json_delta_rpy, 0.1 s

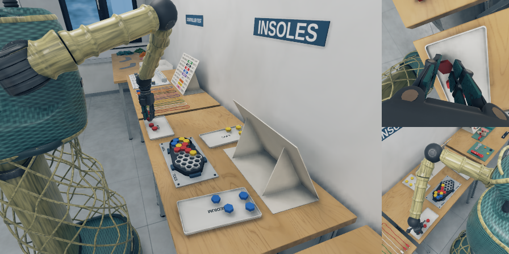R 491 252 51, 0 -1 -100, 81 -58 0, 29. Base. Camera 329 -1034 641, 28 84 -47, 94 -34 -4

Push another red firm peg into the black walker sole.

{"arm": {"position": {"x": 1.2, "y": -8.8, "z": 16.5}, "rotation": {"roll": 0.0, "pitch": 0.0, "yaw": -0.5}, "grip": 0.16}}
